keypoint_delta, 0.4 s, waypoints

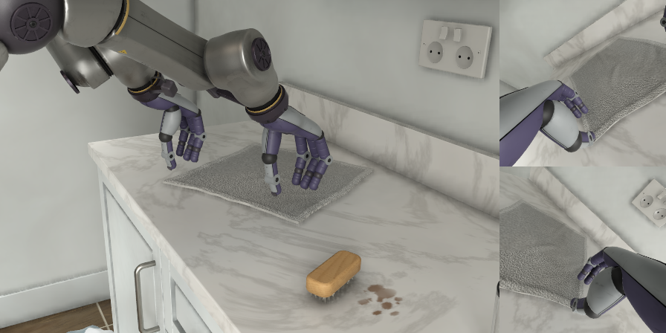R 67 333 816, 0 100 1, 77 -1 64, 37, tips 17 24 137, 25 78 138, 5 79 138, -14 80 134. L -128 339 951, -1 100 -1, -58 -1 -82, 38, tips 17 -24 137, 25 -78 138, 5 -79 138, -14 -80 134. Camera 391, 0 35 94, 100 -1 0

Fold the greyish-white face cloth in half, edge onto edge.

R501505503497501498504501503t500500500i500501500m500501500r500500500 L500505500497500496503500504t500500500i500500500m500500500r500500500
